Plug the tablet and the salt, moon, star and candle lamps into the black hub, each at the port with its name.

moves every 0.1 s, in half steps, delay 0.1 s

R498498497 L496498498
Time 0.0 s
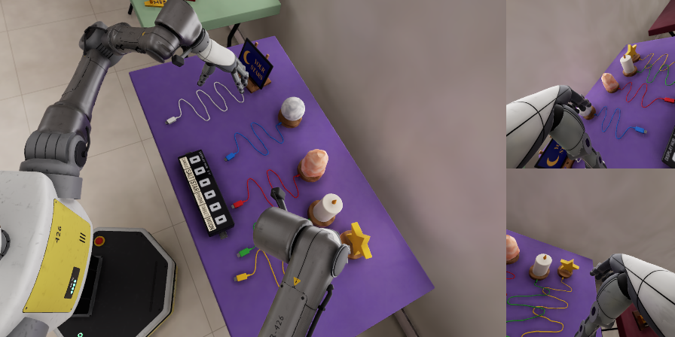C564 R549672286500600500600500501103t509490633i525612635m507613635r489613631e492634204 L493681404500600500400500499104t509510633i525388635m507387635r489387631e403682434

Li499500500m500502500
Li497500500m499521498r499511501
R497498499 Li494500500m498547484r499545493
Li493500500m500558458r500563468
Lm501541454r501553444
Lm502517468r502524450
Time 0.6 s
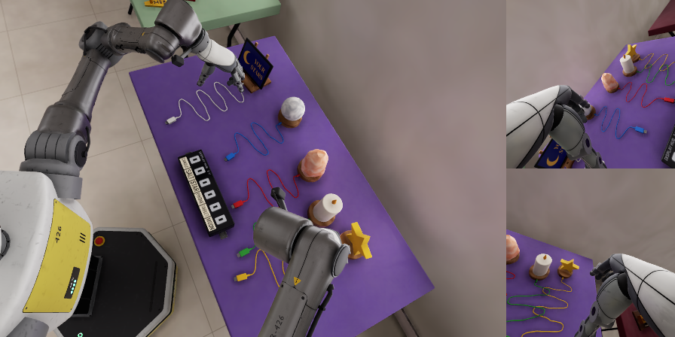C564 R549672286500600500600500501103t509490633i525612635m507613635r489613631e492634205 L493681404500600500400500499082t509510633i519388634m505436617r487433622e403682434

Lm501504487
Lm500501493r500500492
Lt500498501i499501500m500500495r500500498
L502498487500502500500t501494501i499504501
L507498472500504500500t501491501i499507501
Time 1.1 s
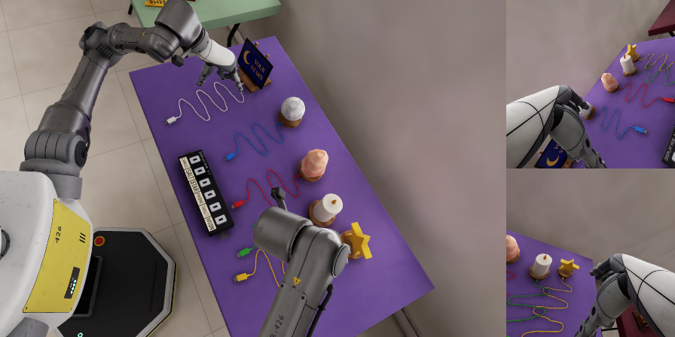C564 R549672286500600500600500501103t509490633i525612635m507613635r489613631e492634205 L493681404500600500400500499072t509510633i517390635m506453581r489457572e403682434

L514502449500510500500t502490500i500507499
L519506427500516500500t501493500i500505499
L525516407499522498500i500503498
L528528396499530498500t500498498i500504499
L528540396499536498500t501494500i500508500
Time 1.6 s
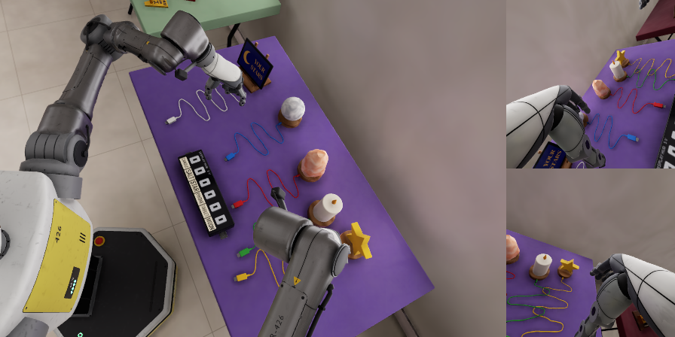C564 R549672286500600500600500501103t509490633i525612635m507613635r489613631e492634205 L498683390499600500401499510054t511498634i516402636m507453580r489457572e407674434

L527548399499540498500t501491500i500510500e549478491
L527554406499540498500t502490500i500511500e559514492
L526562409496542498500t502489500i500511500e572550487
L523570415496544498500t502490500i500505500e574578483
L522574421497546499500t500497500i500501500
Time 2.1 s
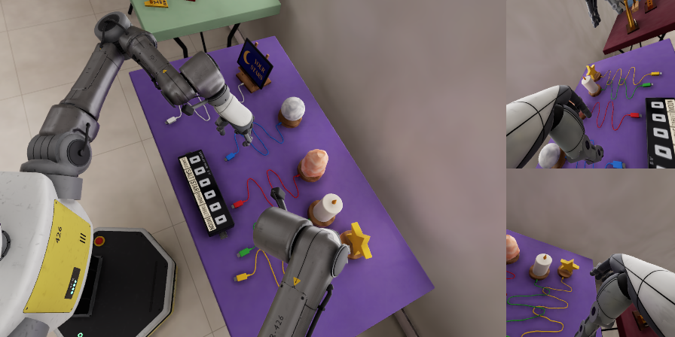C564 R549672286500600500600500501103t509490633i525612635m507613635r489613631e492635205 L506696366499600501409499542035t513486634i516416635m507453580r489457572e420672432

L519580425499546498500t500495500i501509499m500500499r500500498
L518584430499544498500t499503500i500502500m500500499r500500499
L515590437499542498500t500499500i500501500m500500501
L514594442499542498500t500499500i499500500m500500501r500500501
L513594452499538498500t501486498i501512498m500500498r500499499
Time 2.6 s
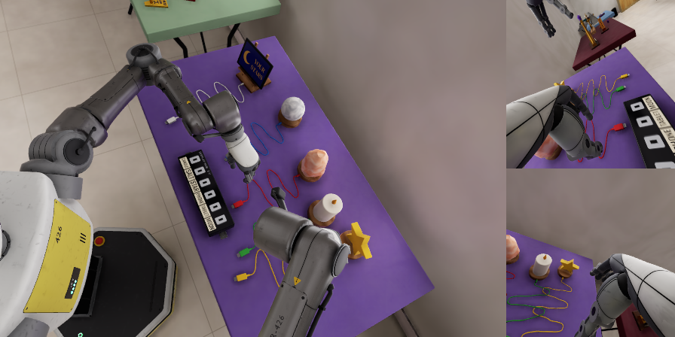C564 R549672286500600500600500501103t509490633i525612635m507613635r489613631e492634205 L511717348500600500433500574029t513482634i516421635m507453580r489457571e436692426

L509592461499530498500t500499500i500499500m500500499r500500501
L505582474499520498500t500497500i500501500
L503570482t499504501i499493501m500500502
L501552490500502500500
L499534494
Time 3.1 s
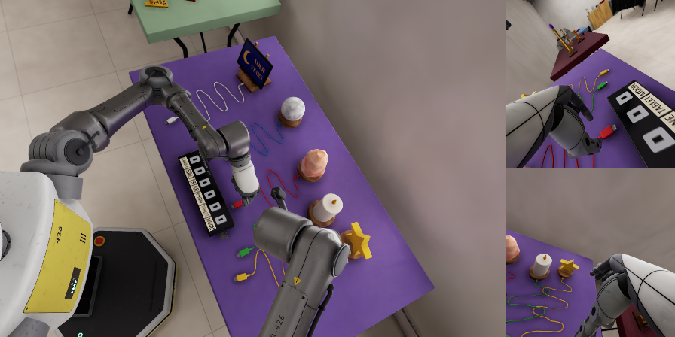C564 R549672286500600500600500501103t509490633i525612635m507613635r489613631e492634205 L514740339500600499452501588022t514476634i517423635m507453580r489457572e440706420

L498516497
L499508498
hold
hold
hold
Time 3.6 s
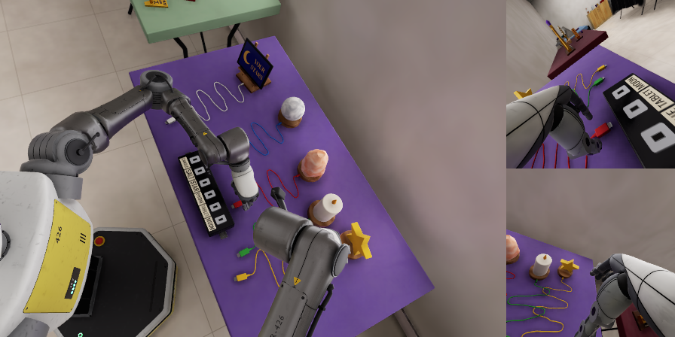C564 R549672286500600500600500501103t509490633i525612635m507613635r489613631e492634205 L514745339500600500452500588025t514478634i516420635m507453581r489457572e439709419

hold
L496496498
L496494498
hold
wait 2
L497506495t501496500i500502500
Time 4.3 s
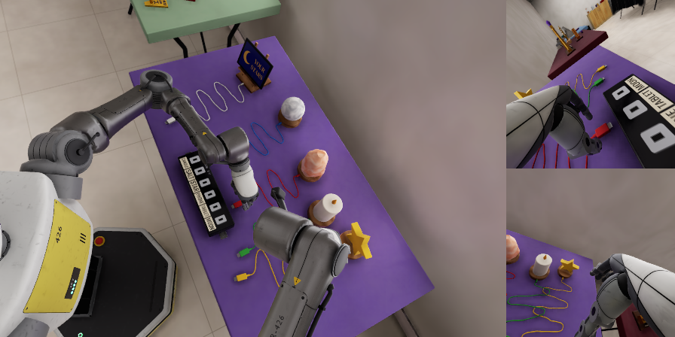C564 R549672286500600500600500501103t509490633i525612635m507613635r489613631e492634205 L514745339500600500452500588025t514478634i516420635m507453581r489457572e439709419

L496514493500502500500t501494500i500505500
L494520494t501494500i500505500
L497520495t501495500i500505500
L498520497t501496500i500505500
L498518497502502499500t501496500i500505500
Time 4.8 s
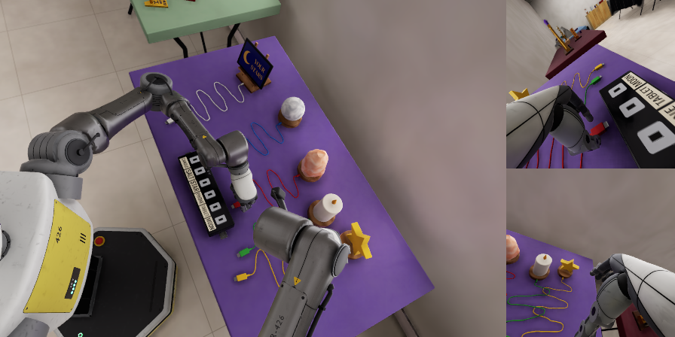C564 R549672286500600500600500501103t509490633i525612635m507613635r489613631e492634205 L514749337500600499452500588015t515471634i516426636m507453581r489457572e439711418

L496516498t501496500i500505500
L496510498t501496500i500506500
L499504498t500496500i500506500
L497504499500500500500t501496500i501506500
Lt501496500i501508499
